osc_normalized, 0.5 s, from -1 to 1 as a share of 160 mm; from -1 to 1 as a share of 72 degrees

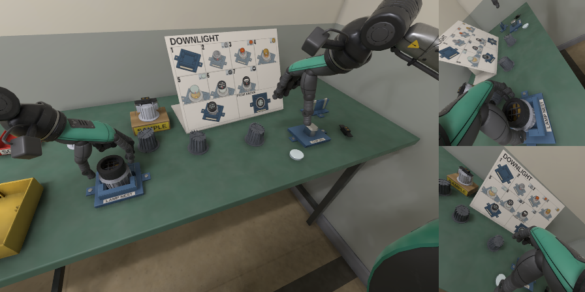R 454 -346 1044, 0 0 -100, 100 0 0, 96, tips 15 -12 123, 21 106 124, 4 106 125, -13 107 122, -28 104 102. L 512 82 924, -1 1 -100, -35 94 1, 71, tips 15 -4 124, 24 -90 126, 6 -89 125, -10 -41 66, -21 -39 59. Base. Camera 143 -31 1285, 67 -29 -69, -36 -93 5

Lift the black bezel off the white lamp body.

[0.000, 0.000, 0.000, 0.000, 0.000, 0.000, -1.00, 0.000, 0.000, 0.000, 0.000, 0.000, 0.000, 0.000, 0.000, 0.000, 0.000, 0.000, 0.000, 0.000, 0.000, 0.000, 0.001, 0.006, -0.002, -0.007, 0.002, -0.782, -0.47, 0.000, 0.000, 0.000, 0.000, 0.000, 0.000, 0.000, 0.000, 0.000, 0.000, 0.000, 0.000, 0.000, 0.000, 0.000, 0.000, 0.000, 0.000]
